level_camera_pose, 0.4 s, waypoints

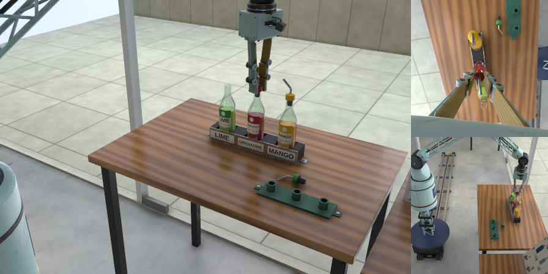R 169 512 1369, 0 100 0, -76 0 -65, 28. Base. Camera 747, 0 46 89, 100 1 0
R542628592500600500424500435028 B500500500

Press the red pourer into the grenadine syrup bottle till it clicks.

R542627592500600500424500435020
